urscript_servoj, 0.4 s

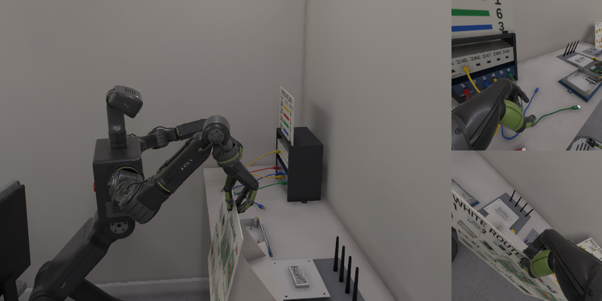R joints 159 77 -114 65 90 -115 -13, 321 -591 374, -27 1 -96, 96 0 -27, 0, tips 15 36 124, 21 49 125, 4 48 124, -12 45 120, -28 48 109. L joints 67 62 -53 75 118 -74 -6, 518 308 168, -27 -56 -79, -90 44 0, 17, tips 15 -24 125, 15 -70 126, 6 -43 74, -10 -40 66, -21 -39 59. Torso joints 345. Base. Camera 71 -1679 905, 20 93 -32, 98 -21 -2
servoj([2.7691, 1.3370, -1.9847, 1.1386, 1.5692, -2.0061, -0.2322]) # right
rq_move(255) # right
set_thumb([0.015, 0.036, 0.124]) # right
set_index([0.021, 0.049, 0.125]) # right
set_middle([0.004, 0.048, 0.124]) # right
set_ring([-0.012, 0.045, 0.120]) # right
set_little([-0.028, 0.048, 0.109]) # right
servoj([1.1673, 1.0873, -0.9163, 1.3134, 2.0625, -1.2992, -0.1027]) # left
rq_move(209) # left
set_thumb([0.015, -0.024, 0.125]) # left
set_index([0.015, -0.070, 0.126]) # left
set_middle([0.006, -0.043, 0.074]) # left
set_ring([-0.010, -0.040, 0.066]) # left
set_little([-0.021, -0.039, 0.059]) # left
set_torso([0.345])
set_base([0.000, 0.000, 0.0000])

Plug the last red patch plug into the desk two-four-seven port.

servoj([2.7689, 1.3344, -1.9846, 1.1363, 1.5697, -2.0071, -0.2325]) # right
set_thumb([0.014, 0.063, 0.112]) # right
set_index([0.019, 0.032, 0.117]) # right
set_middle([0.005, 0.044, 0.122]) # right
set_ring([-0.011, 0.041, 0.118]) # right
servoj([1.1303, 1.0578, -0.8989, 1.1109, 2.1118, -1.4814, -0.3774]) # left
set_thumb([0.015, -0.024, 0.124]) # left
set_index([0.015, -0.069, 0.126]) # left
set_middle([0.007, -0.043, 0.074]) # left
set_ring([-0.010, -0.040, 0.065]) # left
set_base([0.000, 0.000, -0.0002])
